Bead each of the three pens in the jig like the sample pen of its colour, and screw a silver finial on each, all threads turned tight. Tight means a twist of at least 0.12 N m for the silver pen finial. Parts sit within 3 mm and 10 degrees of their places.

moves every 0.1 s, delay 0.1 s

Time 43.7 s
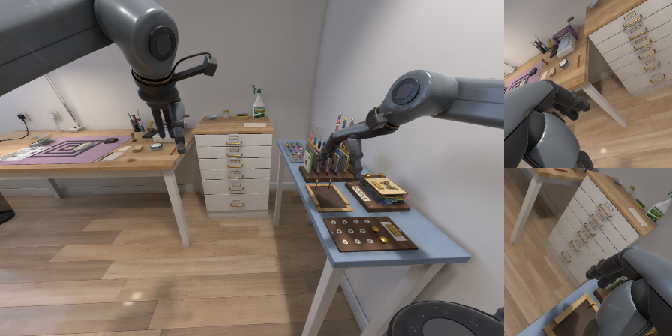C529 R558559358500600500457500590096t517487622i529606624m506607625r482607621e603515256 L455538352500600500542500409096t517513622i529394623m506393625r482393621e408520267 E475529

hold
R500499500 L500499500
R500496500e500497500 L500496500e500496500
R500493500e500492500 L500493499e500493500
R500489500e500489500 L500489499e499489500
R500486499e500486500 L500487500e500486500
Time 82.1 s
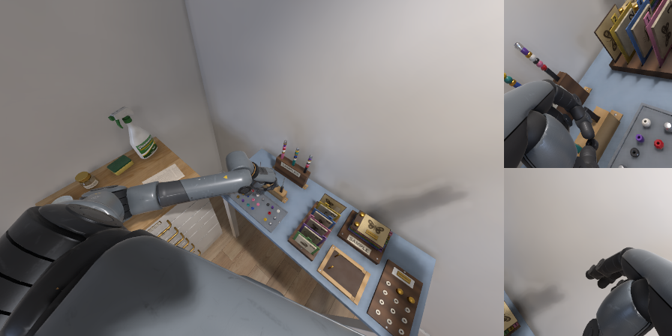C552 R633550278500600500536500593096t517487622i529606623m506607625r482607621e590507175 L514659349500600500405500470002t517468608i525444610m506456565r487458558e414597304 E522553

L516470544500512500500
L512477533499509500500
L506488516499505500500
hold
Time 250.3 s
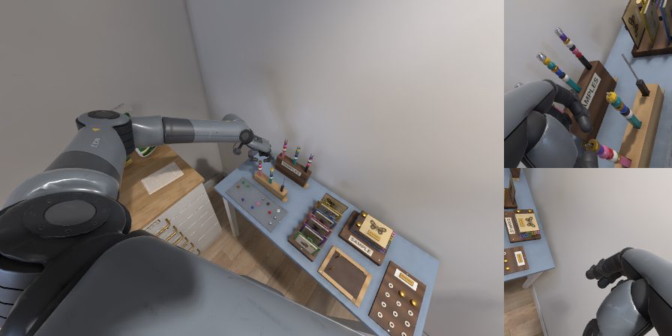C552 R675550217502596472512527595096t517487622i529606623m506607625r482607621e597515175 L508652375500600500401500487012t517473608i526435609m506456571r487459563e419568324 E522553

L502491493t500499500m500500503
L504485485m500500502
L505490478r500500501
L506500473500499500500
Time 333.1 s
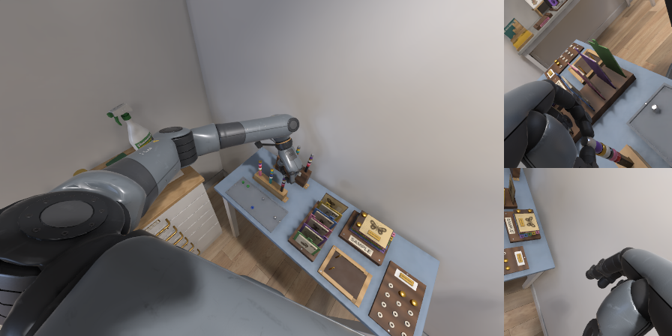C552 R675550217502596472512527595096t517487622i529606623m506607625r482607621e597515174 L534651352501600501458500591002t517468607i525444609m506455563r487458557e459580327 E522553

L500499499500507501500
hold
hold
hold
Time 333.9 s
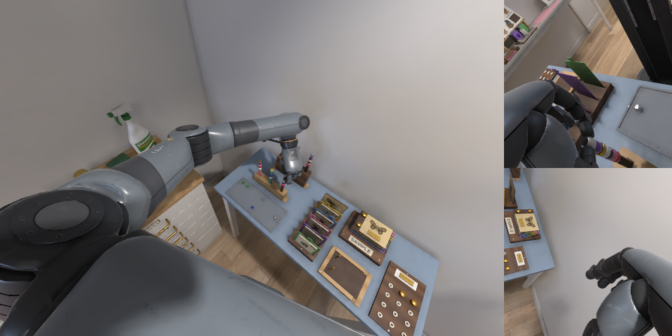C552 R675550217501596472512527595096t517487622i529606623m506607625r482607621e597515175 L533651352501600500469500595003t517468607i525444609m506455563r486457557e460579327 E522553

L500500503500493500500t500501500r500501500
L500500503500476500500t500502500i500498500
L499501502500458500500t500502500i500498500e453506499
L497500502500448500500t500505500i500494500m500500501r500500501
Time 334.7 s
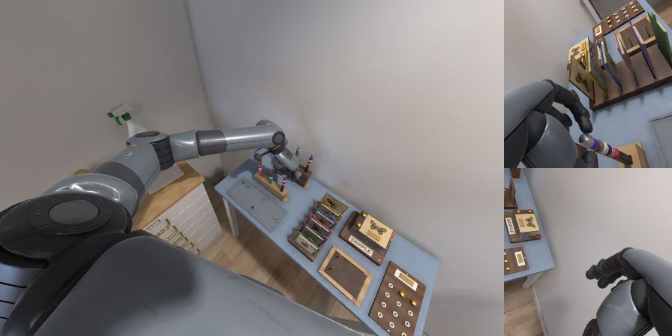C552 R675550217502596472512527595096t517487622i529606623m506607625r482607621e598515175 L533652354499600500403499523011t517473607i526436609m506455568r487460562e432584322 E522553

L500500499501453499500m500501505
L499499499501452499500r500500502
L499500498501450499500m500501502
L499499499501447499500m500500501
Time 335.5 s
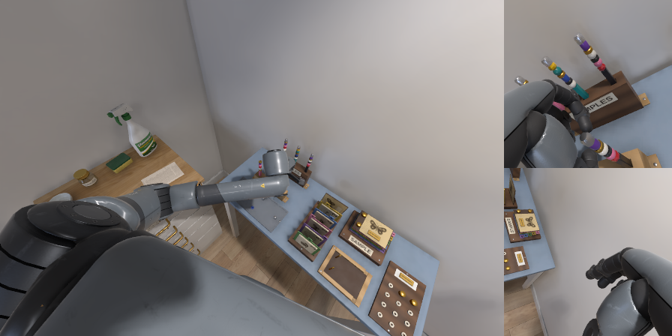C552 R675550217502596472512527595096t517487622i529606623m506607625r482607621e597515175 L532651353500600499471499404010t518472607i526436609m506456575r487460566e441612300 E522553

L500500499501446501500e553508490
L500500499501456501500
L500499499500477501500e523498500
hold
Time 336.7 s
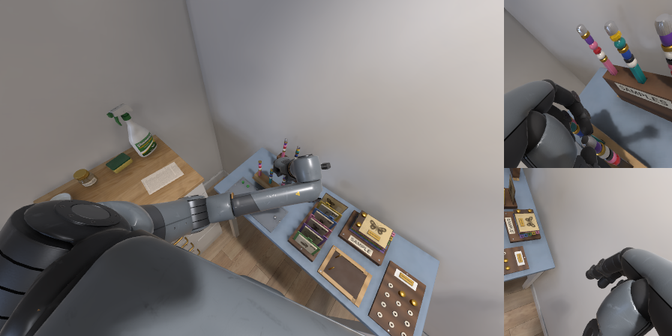C552 R675550217502596472512527595096t517487622i529606623m506607625r482607621e597515174 L532651353500600499541499409004t517468607i525440609m506456575r487460566e458613297 E522553

L499500499500501500500t500503500i500501500
L499500498500508500500t500500499i500502498m500500499
L499500498500517500500t501495498i500504497m500500497r500500497
L499501499500532500500t501493497i500506496
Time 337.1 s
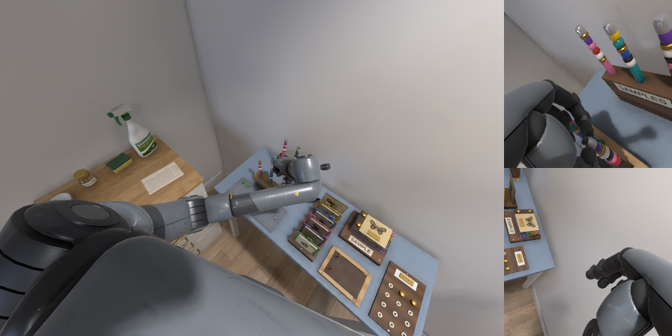C552 R675550217501596472512527595096t517487622i529606623m506607625r482607621e597515175 L531651353500600499533500405004t517469607i525443608m506456574r487460566e454613298 E522553

L500501501500545500500i500505497m500500497r500500497e455491512
L500500501500550500500t501493498i500507498m500500497r500500497
L501500501500551500500m500500497r500500497
L501500501500552500500m500500497r500500497e461473520
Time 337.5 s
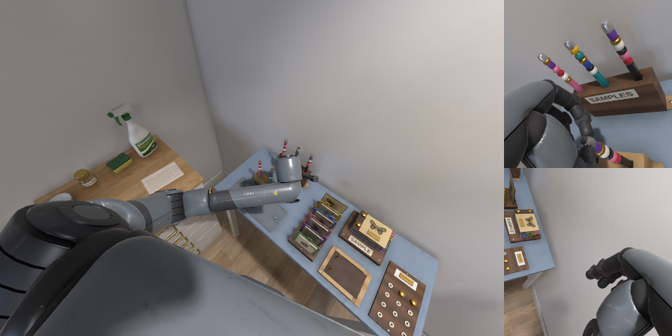C552 R675550217502596472512527595096t517487622i529606623m506607625r482607621e597515175 L532652353499600500468500405002t517468607i525444608m506456570r487460562e436608303 E522553

L502500501499552500500m500500497r500500497
L502500500499552499500
L502500500499552499500t501493497i499507496m500500497r500499498
L501501501499549500500
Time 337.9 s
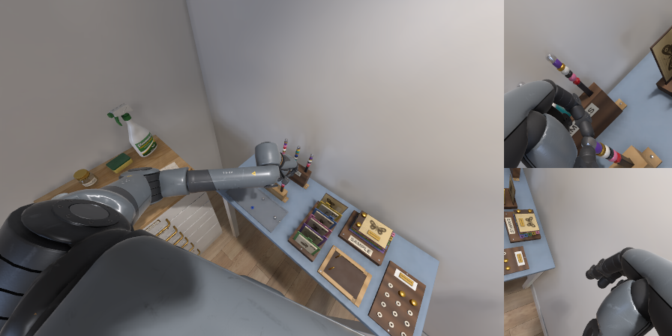C552 R675550217502596472512527595096t517487622i529606623m506607625r482607621e597515175 L533652353499600501411500455002t517468607i525444609m506456567r487460559e426593315 E522553

L500501501499546500500
L501500500499546500500m500499498r500499499
L501500500499547500500
L502500499499548500500
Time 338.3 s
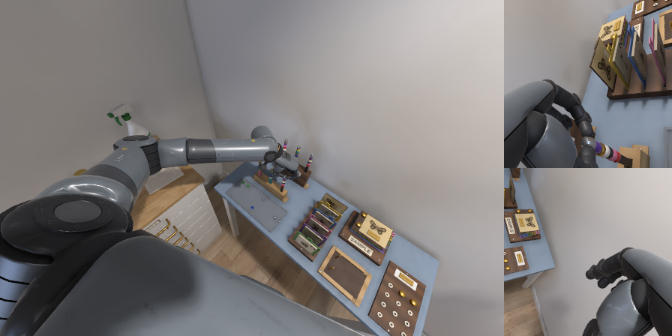C552 R675550217502596472512527595096t517487622i529606623m506607625r482607621e597515175 L533652353499600501403499523002t517468607i525444608m506455564r487458557e434581325 E522553

L502500498499550500500
L501500497499552501500
L501500497499553501500
L501500497499541501500
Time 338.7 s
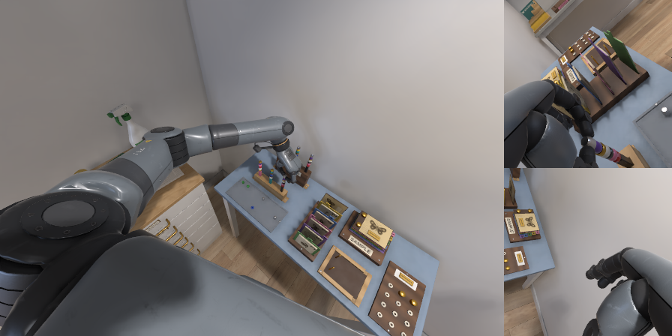C552 R675550217502596472512527595096t517487622i529606623m506607625r482607621e597515174 L533652352501600501445500583002t517468607i525444608m506455563r487458557e455580327 E522553

L500499498500520501500
hold
L499499500500501500500
hold
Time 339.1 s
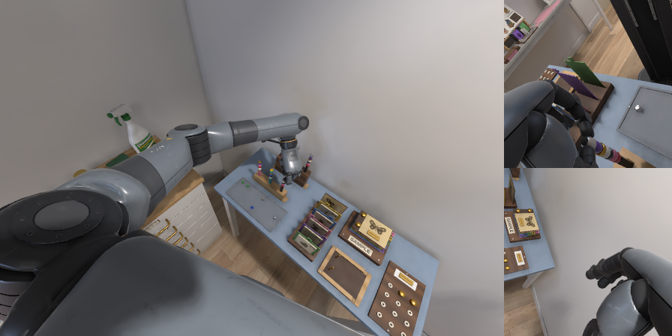C552 R675550217501596472512527595096t517487622i529606623m506607625r482607621e597515175 L533652352500600500469500595002t517468607i525444609m506455563r487458557e461579327 E522553

hold
hold
L500500500500499501500t501496499i500503498
L500500500500498500500t501500500i500501500
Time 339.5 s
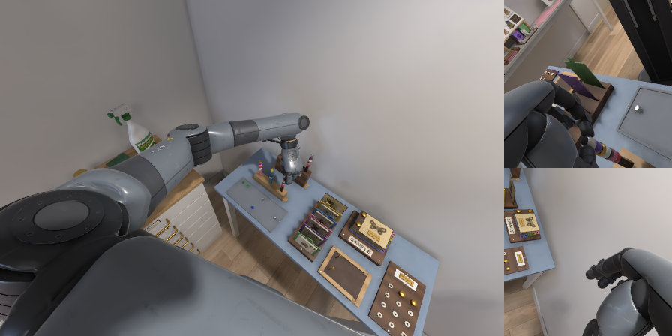C552 R675550217502596472512527595096t517487622i529606623m506607625r482607621e597515174 L533652351501600500469500595002t517468607i525444609m506455563r487458557e461579327 E522553

L500500502500498500500t500501500i500499500
L500500503500494500500t500502500i500498500
L500500503500477500500t500502500i500498500
L499501502501459500500t500503500i500497500e453506500
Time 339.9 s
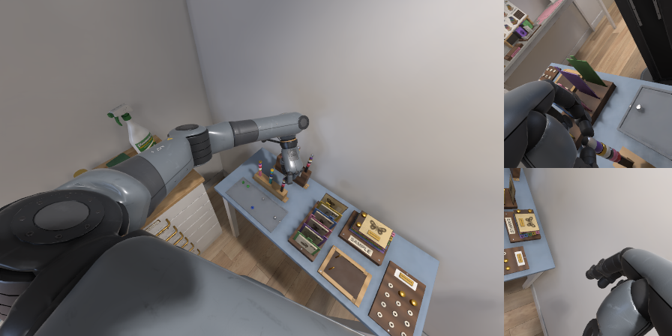C552 R675550217502596472512527595096t517487622i529606623m506607625r482607621e597515174 L534652352500600500461500592005t517470607i525442609m506455563r487458557e457580327 E522553

L498500501500450500500t500504500i501494500m500501504r500501504
L497499501500449499500t500501500m500502507r500502506
L497500501500450499500m500502507r500502506
L498501499500451499500m500500506r500500505e460510486
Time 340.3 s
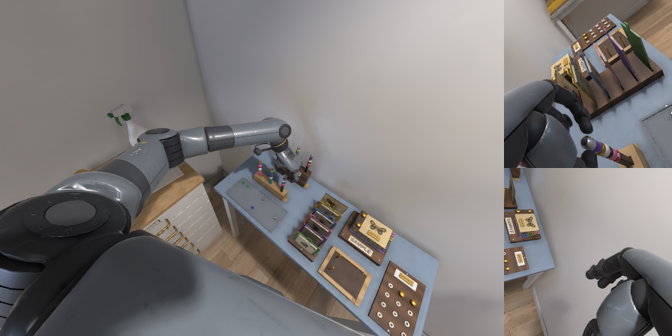C552 R675550217502596472512527595096t517487622i529606623m506607625r482607621e598515174 L533652353499600501410499543010t517472607i525436609m506457569r487460562e436582325 E522553

L499500498500452499500m500499505r500500504e469520480
L500499498500453499500
L499499499501452499500
L499500498501450499500
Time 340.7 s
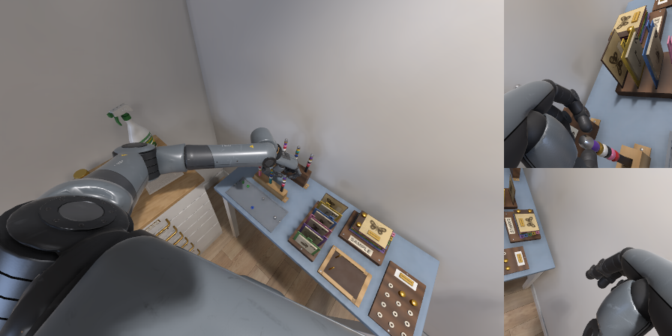C552 R675550217501596472512527595096t517487622i529606623m506607625r482607621e597515175 L532652353499600499404498473010t517472607i526436609m506456574r487460566e426592316 E522553

L499500499501449499500
L499500499501449500500
L499501499501448500500
L500501499501448500500
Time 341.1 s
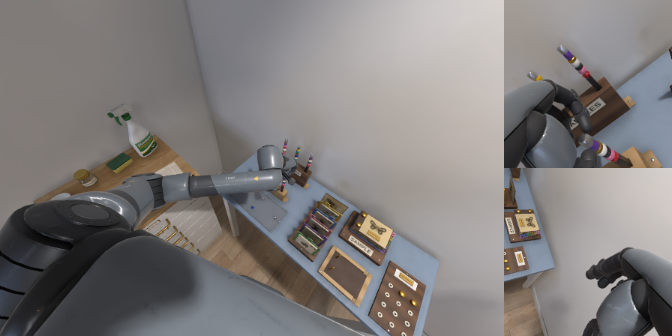C552 R675550217502596472512527595096t517487622i529606623m506607625r482607621e597515175 L532651353500600499448499415010t517472607i526436609m506456575r487460566e435607304 E522553

L500500499501448501500
L499500499501449501500e549512487
L500500499501464501500
L500500499500484501500
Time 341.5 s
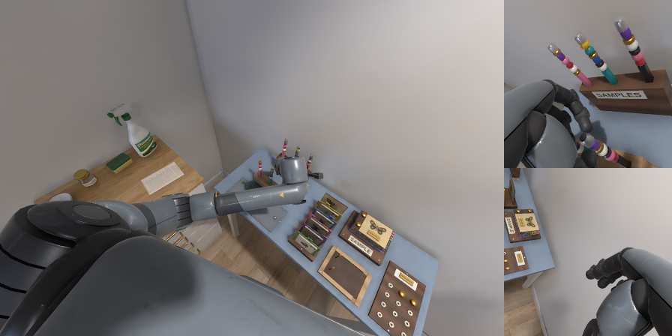C552 R675550217502596472512527595096t517487622i529606623m506607625r482607621e597515175 L532652353501600500519500402010t517472607i526436609m506456575r487460566e452613298 E522553

hold
hold
hold
hold
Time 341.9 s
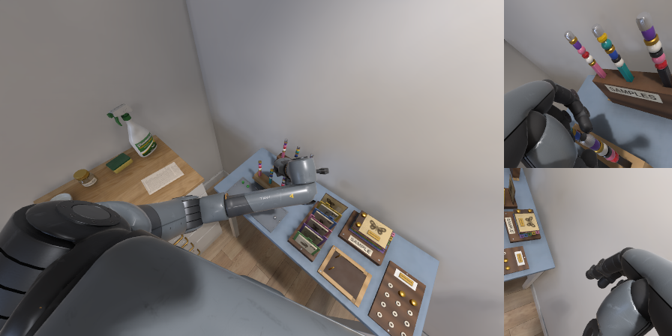C552 R675550217502596472512527595096t517487622i529606623m506607625r482607621e597515174 L532652352500600499526499403010t517472607i526436609m506456575r487460566e454613297 E522553

L500500502t500496500i499504500
L499500503t500495500i499505500
L499500503i499505500
Li499505500
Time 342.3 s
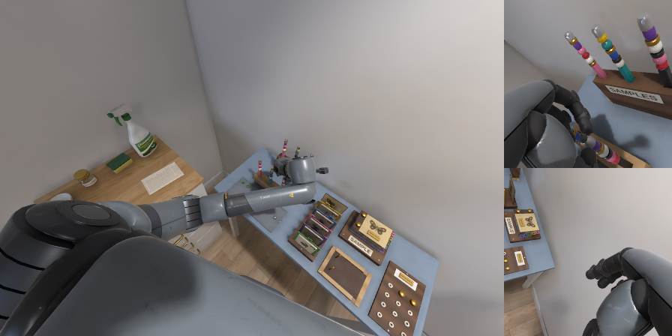C552 R675550217501596472512527595096t517487622i529606623m506607625r482607621e597515175 L531652353500600499526500403004t517468607i525440609m506456575r487460566e453613298 E522553

Lt500504500i500503500
Lt501496497i499506496m500500499r500500499
Lt502487493i499512491m500500497r500500497
L500500499500502500500t504480490i499516489
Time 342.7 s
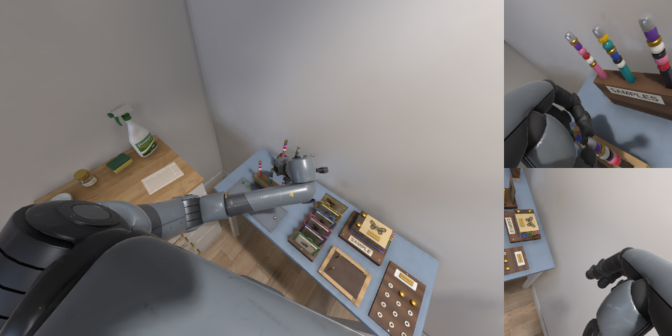C552 R675550217502596472512527595096t517487622i529606623m506607625r482607621e597515174 L532652353500600499526500403002t517468607i525444608m506456574r487460566e453613298 E522553

L499500498500508500500i499515490m500500497r500500497
L498500497500517500500t504480490i498517489m500500497r500500497
L499500499500531500500m500500497r500500497
L500501501500544500500m500500497r500500497e458487514
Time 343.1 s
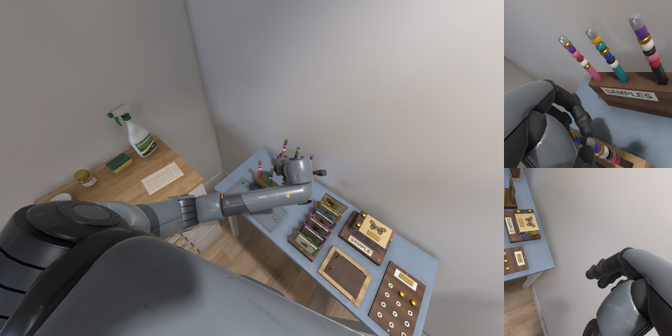C552 R675550217501596472512527595096t517487622i529606623m506607625r482607621e597515175 L531652353499600500507500400000t516467607i525444608m506456570r487460562e445612299 E522553

L500501501500550500500i499518488m500500497r500500497
L501500501499551500500
L502500501499551500500m500500497r500499498
L502501500499551500500e476464528
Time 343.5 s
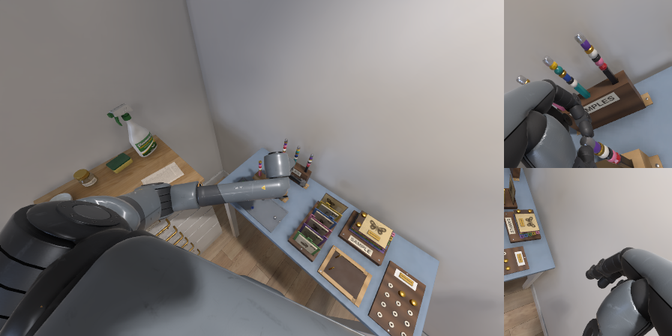C552 R675550217502596472512527595096t517487622i529606623m506607625r482607621e597515175 L532652353499600501439500421000t516466607i525444608m506456566r487460558e430603307 E522553

L501501500499551500500
L501501500499550500500m500499498r500499499
L500501501499548500500
L500501501499547501500e519473523
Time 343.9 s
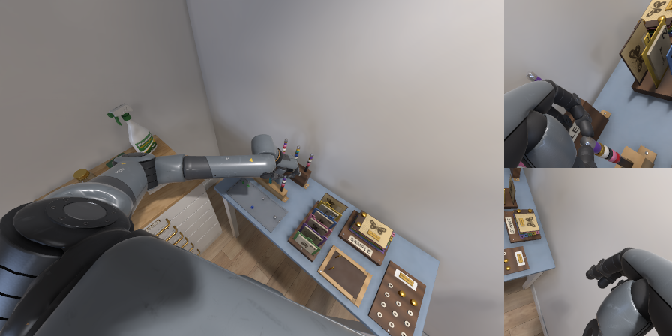C552 R675550217502596472512527595096t517487622i529606623m506607625r482607621e597515175 L533652353500600501401500485000t515466607i525444608m506455564r487458557e428585321 E522553

L501501500499548501500
L501501499499550500500
L501500498499551500500
L501500498499550501500
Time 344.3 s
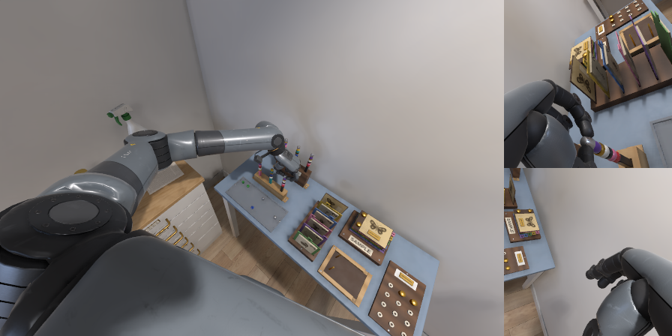C552 R675550217502596472512527595096t517487622i529606623m506607625r482607621e597515175 L533652353501600501416500554001t515466607i525444608m506455563r487458557e442581327 E522553

L501500498499534501500
L500500499500514501500
hold
L499500500t505482491i499517490r500499500
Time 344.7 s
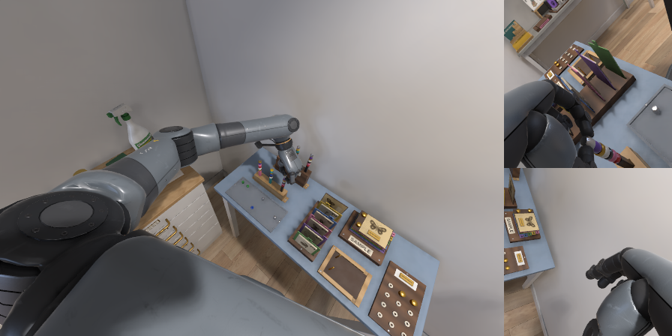C552 R675550217501596472512527595096t517487622i529606623m506607625r482607621e597515175 L533652352501600500443500582001t516466607i525444608m506455563r487458557e451580327 E522553

Lt506481489i499518488
Lt506482490i499517489
Lt504487493i499513492
L500500500500500500500t502494497i500506497
